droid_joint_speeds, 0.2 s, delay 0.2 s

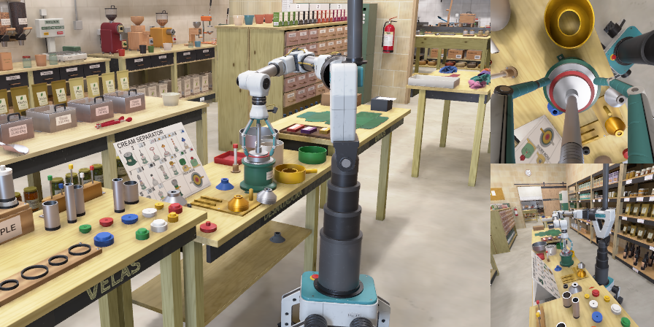R joints 95 70 -103 129 -96 81 141, 349 -237 158, 0 0 -100, -15 99 0, 101, tips 0 -58 199, 49 28 199, -49 28 200. Torso joints 341. Base. Camera 128 1944 773, 12 -95 -29, -99 -13 0

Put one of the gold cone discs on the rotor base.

[0.25, 0.04, 0.24, 0.03, 0.36, 0.31, -0.03, 0.33, 0.000, 0.005, 0.000, -0.007, -0.004, 0.000, 0.006, -0.003, 0.000, 0.000, 0.000, 0.000, 0.00]
